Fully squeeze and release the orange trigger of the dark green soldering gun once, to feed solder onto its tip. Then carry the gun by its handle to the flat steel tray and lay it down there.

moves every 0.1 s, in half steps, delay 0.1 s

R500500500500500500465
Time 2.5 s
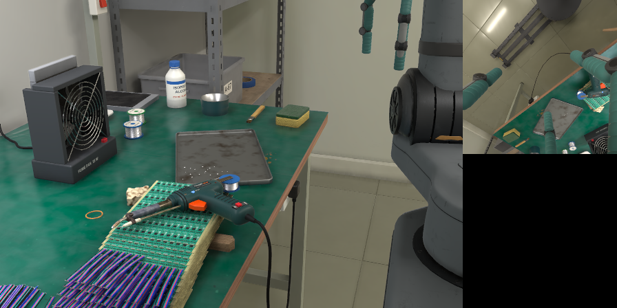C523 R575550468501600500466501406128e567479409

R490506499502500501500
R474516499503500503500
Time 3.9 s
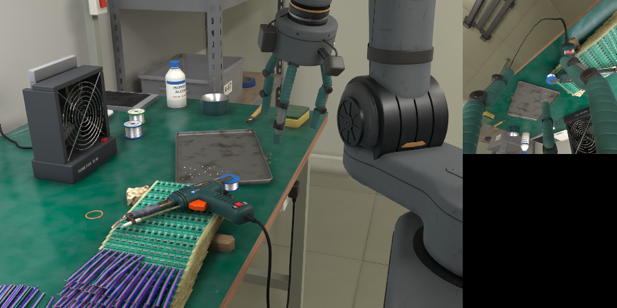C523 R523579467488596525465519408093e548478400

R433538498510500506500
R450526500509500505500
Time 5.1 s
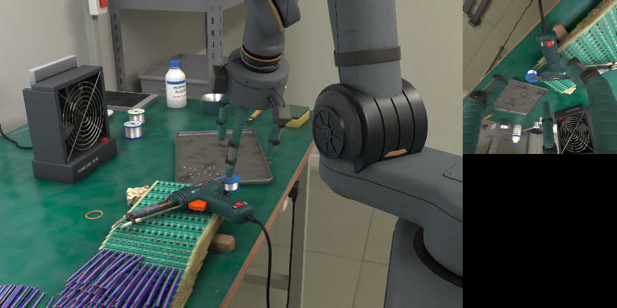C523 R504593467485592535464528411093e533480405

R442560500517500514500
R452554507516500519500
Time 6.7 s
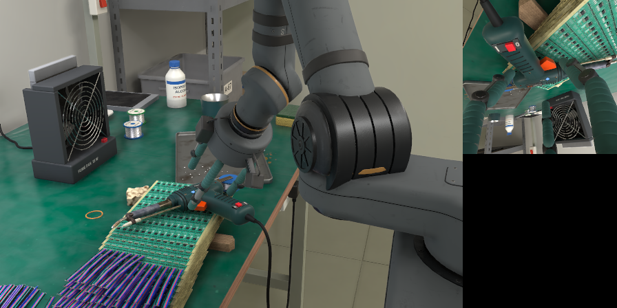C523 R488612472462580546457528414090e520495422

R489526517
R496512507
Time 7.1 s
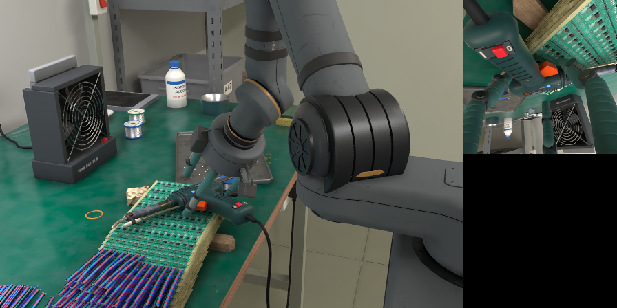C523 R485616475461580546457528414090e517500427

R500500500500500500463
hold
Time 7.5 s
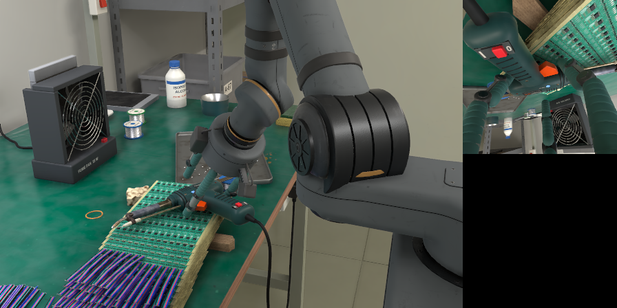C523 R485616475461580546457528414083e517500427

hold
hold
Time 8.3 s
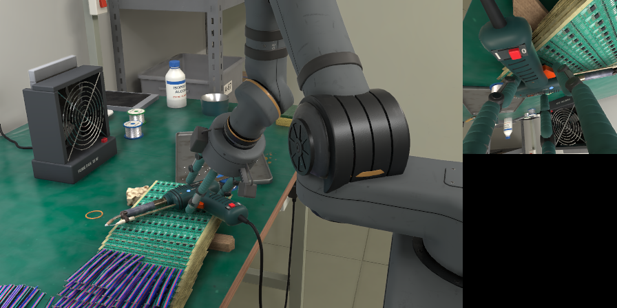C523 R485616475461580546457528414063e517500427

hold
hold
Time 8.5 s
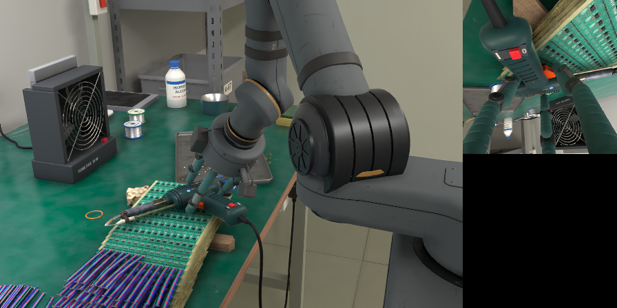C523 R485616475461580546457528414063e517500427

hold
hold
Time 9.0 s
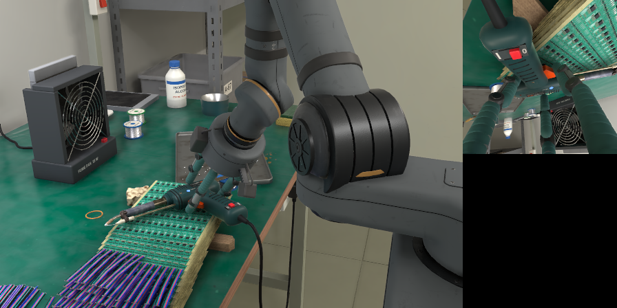C523 R485616475461580546457528414062e517500427

hold
hold
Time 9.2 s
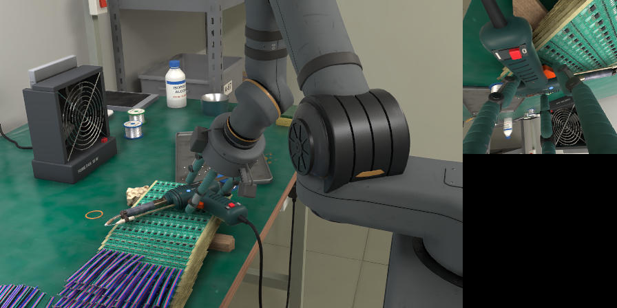C523 R485616475461580546457528414069e517500427

hold
hold
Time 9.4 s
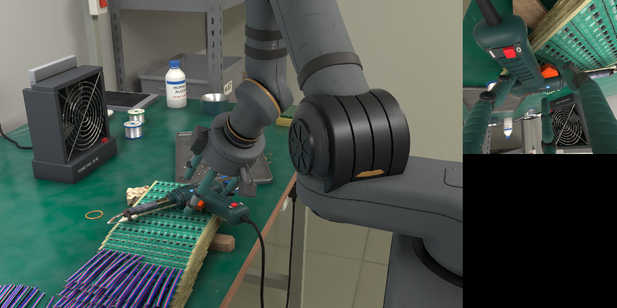C523 R485616475461580546457528414081e518500427

hold
R501498498
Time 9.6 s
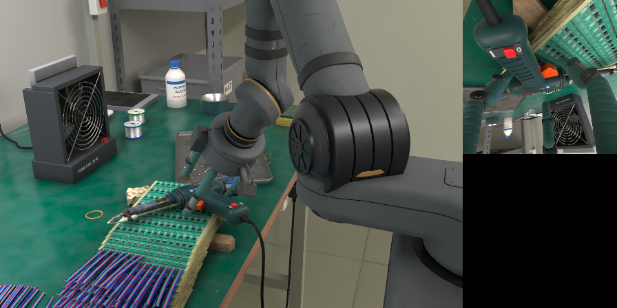C523 R485616475461580546457528414097e518500427

R509486492
R516474487
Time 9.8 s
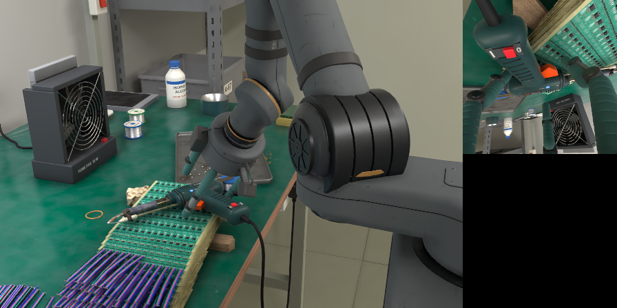C523 R485616474461580546457528414097e518500426

R519470484495506493500
R520474486489510485500
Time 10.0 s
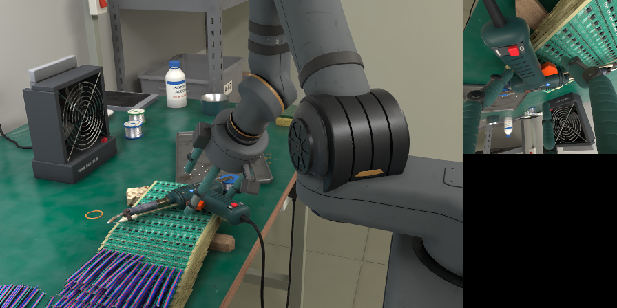C523 R487613473461580546457528414097e519497424

R515482489486514480500
R515490495484518479500
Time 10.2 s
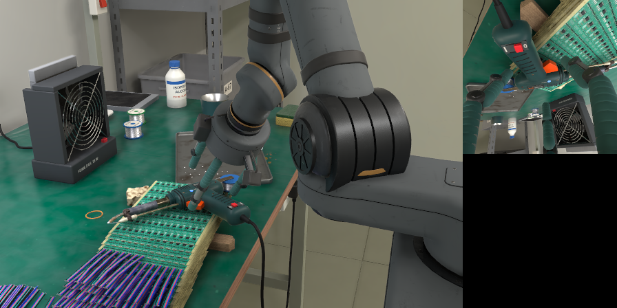C523 R489610471467584544455527415097e519493420

R515494492481520479500
R514496493480520480500
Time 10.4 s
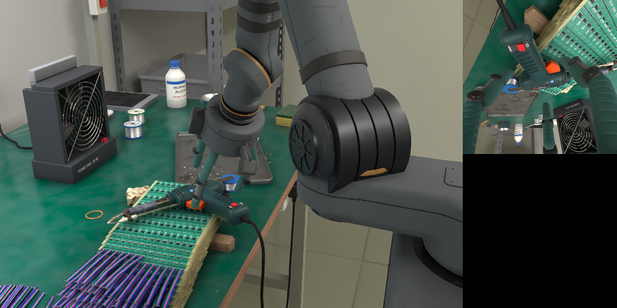C523 R491609471477588541451526416097e517491416

R514496493479520485500
R515498495476518488500
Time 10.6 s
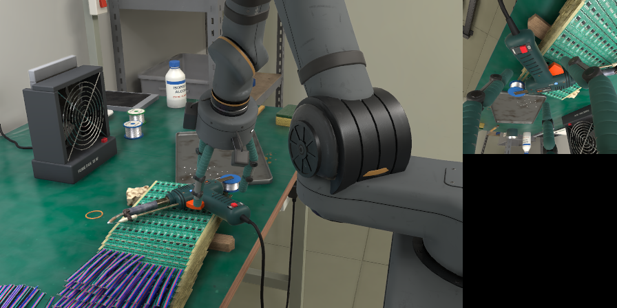C523 R493609470486593535447523419097e515491414

R518498494474518491500
R516500493471518494500
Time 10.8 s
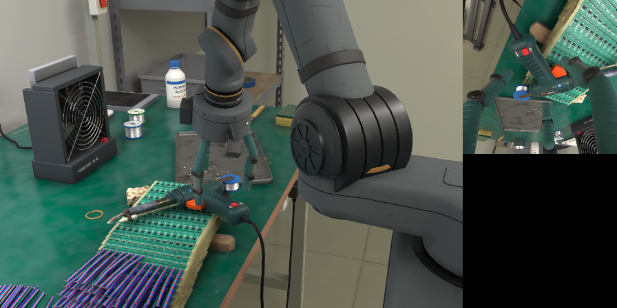C523 R494608469493596528442519421097e515491416

R515500492471516497500
R515500492473514498500
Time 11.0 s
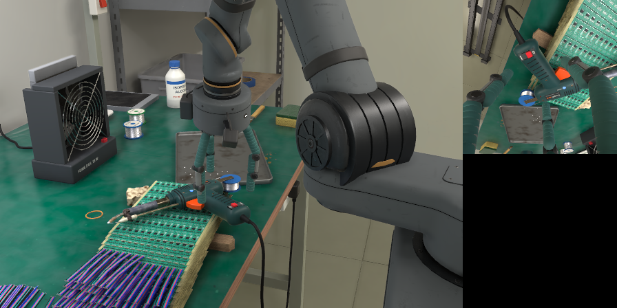C523 R496608469497598518437512423097e516492420

R514500493479512497500
R510500495484508500500
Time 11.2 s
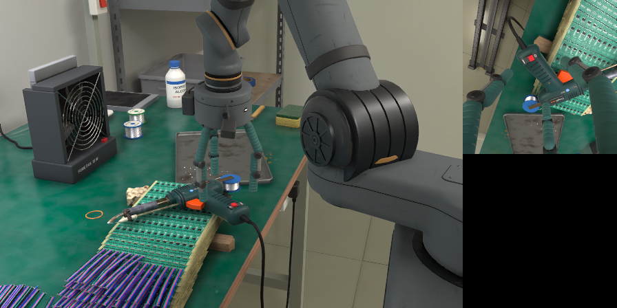C523 R498608468499600507433505426097e517493424

R505500497492504501500
hold
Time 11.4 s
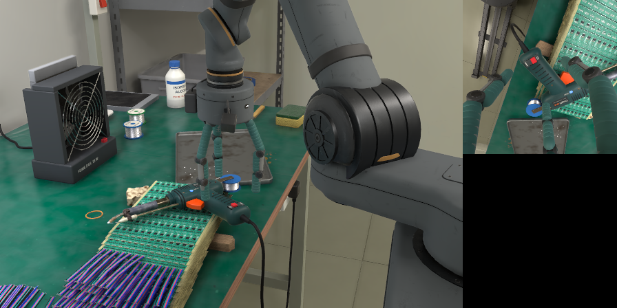C523 R499608467500600501431501428097e517495427

hold
R504516498501502498476
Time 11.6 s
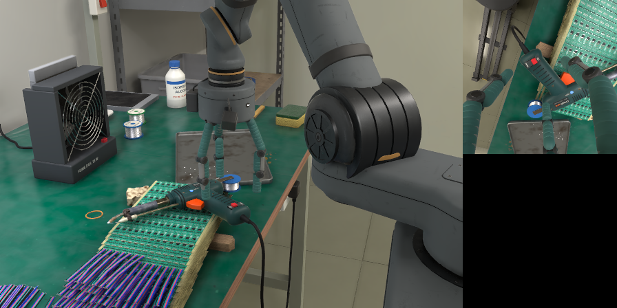C523 R499608467500600500430500429097e518495428

R505534497501504498500
R503544497498504499500
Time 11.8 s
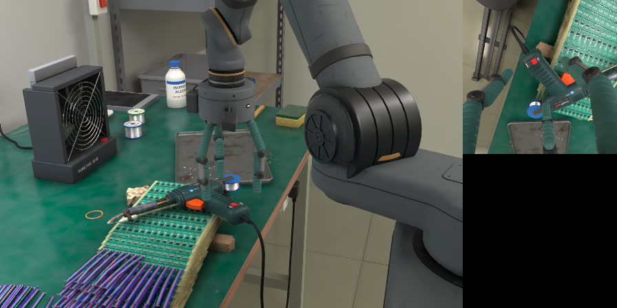C523 R499609467500600500430500429095e517495428

R500544500
R502536501
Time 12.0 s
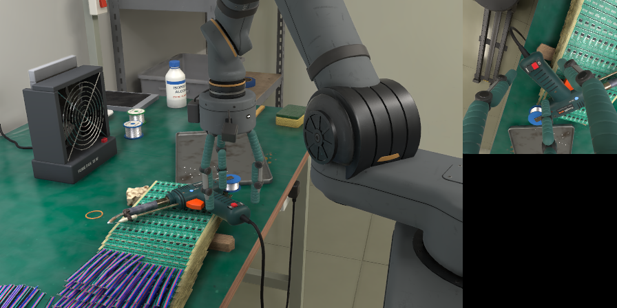C523 R500614466500600500429500430080e516498430

R500524500
R500512500
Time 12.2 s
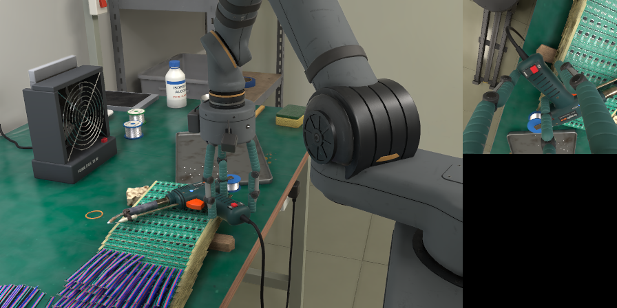C523 R500618467501600499428500430073e515500432

hold
hold
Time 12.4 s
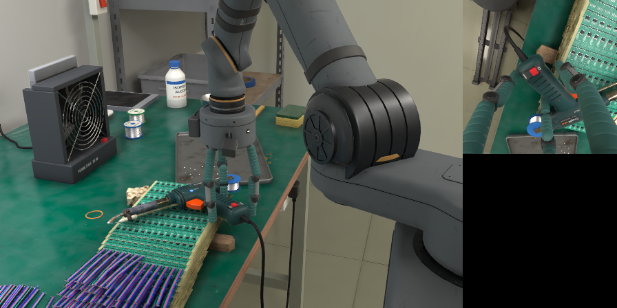C523 R500620467500600499428500430073e515501433

R500500500502500501460
R500500500502500501460
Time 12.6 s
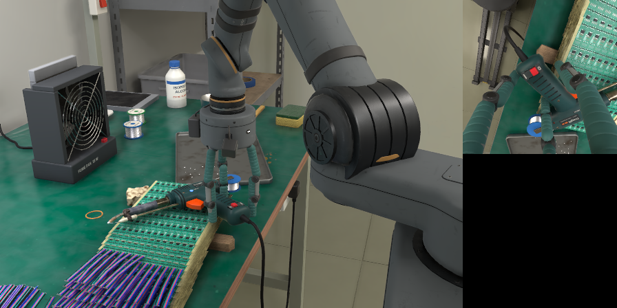C523 R500620467500600500428500430073e515501433

R498500499500500500460
R498500499500500500460
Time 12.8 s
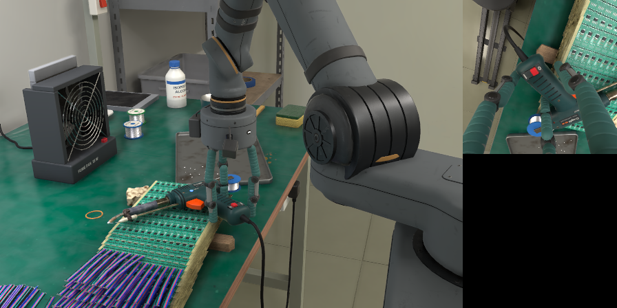C523 R500620467500600500428500430067e515501433

R500500500500500500460
R500500500500500500490
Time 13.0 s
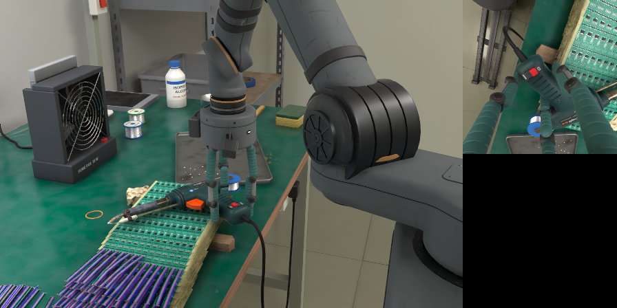C523 R500620467500600500428500430060e515501433

R500496500500500500490
R499482502500500500490
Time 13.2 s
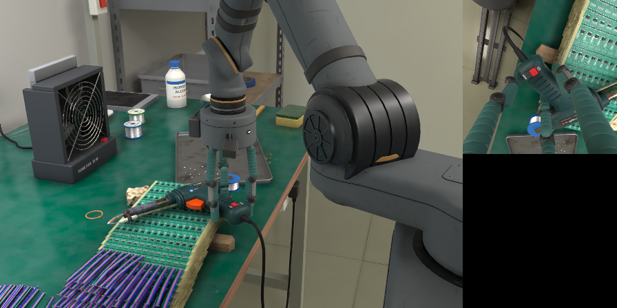C523 R500620467500600500428500430060e515501433

R495466503500498500500
R479460506500486500500
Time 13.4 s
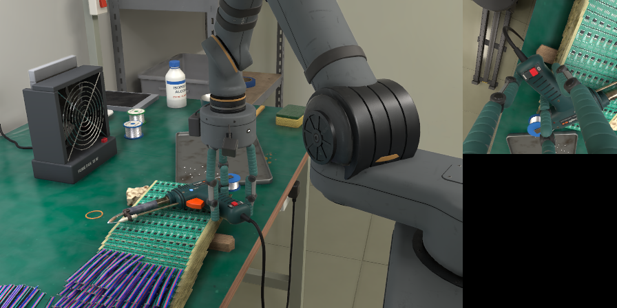C523 R500619467500600500428500430059e515500432

R464464511500474500500
R459478515500468500500
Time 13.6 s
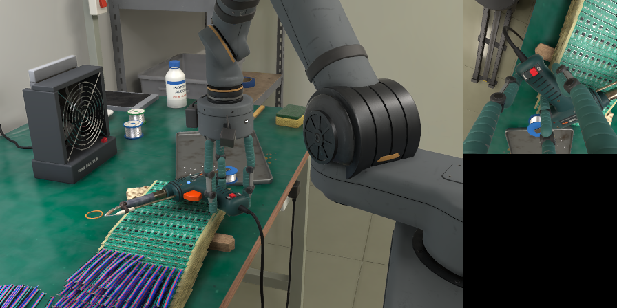C523 R498614467500600500432500427059e515498431

R460490516502468501500
R464496514502468501500
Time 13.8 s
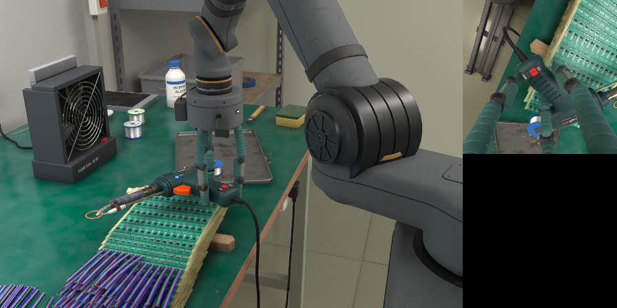C523 R493611469501600499441500419059e513499430

R467496511500466503500
R467498511500466503500
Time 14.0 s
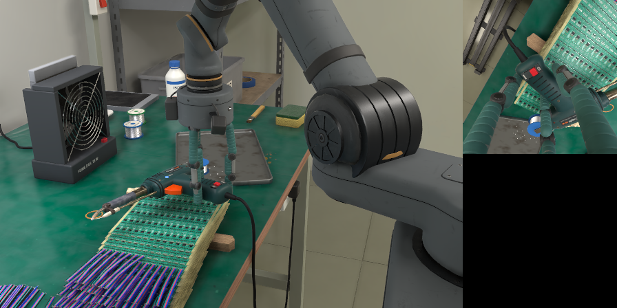C523 R489611470501600500451500413059e511500431

R466498513502466501500
R467498511502466501500
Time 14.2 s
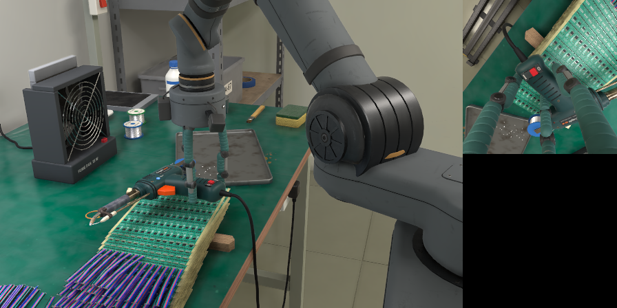C523 R486611472501600500464500407059e510502432

R468498510500468503500
R468498512500468503500
